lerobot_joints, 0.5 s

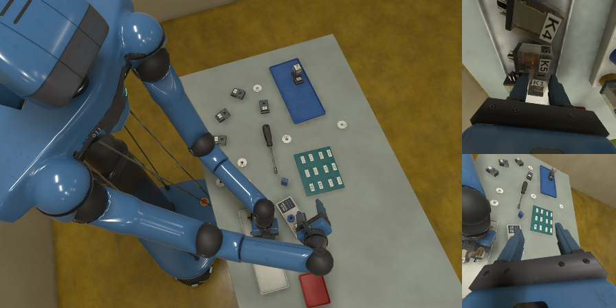R joints -6 45 56 55 -105 53, 629 17 1106, -23 77 -60, 63 59 52, 64. L joints -29 18 69 9 -75 -39, 505 -64 835, 10 -24 -97, 92 40 0, 40. Torso joints 776. Base. Camera 588 -339 2294, -20 36 -91, 95 31 -9
{"right_j1.pos": -5.8, "right_j2.pos": 45.5, "right_j3.pos": 56.2, "right_j4.pos": 54.8, "right_j5.pos": -105.5, "right_j6.pos": 53.1, "right_grip.pos": 68, "left_j1.pos": -29.4, "left_j2.pos": 17.8, "left_j3.pos": 69.0, "left_j4.pos": 9.4, "left_j5.pos": -75.1, "left_j6.pos": -38.8, "left_grip.pos": 43, "t1.pos": 775.9, "forward.pos": 0.0, "left.pos": 0.0, "turn_left.pos": 0.0}

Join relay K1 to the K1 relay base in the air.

{"right_j1.pos": -5.8, "right_j2.pos": 45.5, "right_j3.pos": 56.1, "right_j4.pos": 54.8, "right_j5.pos": -105.5, "right_j6.pos": 53.1, "right_grip.pos": 68, "left_j1.pos": -29.6, "left_j2.pos": 18.0, "left_j3.pos": 68.2, "left_j4.pos": 9.4, "left_j5.pos": -74.3, "left_j6.pos": -38.8, "left_grip.pos": 0, "t1.pos": 775.9, "forward.pos": 0.0, "left.pos": 0.1, "turn_left.pos": 0.0}
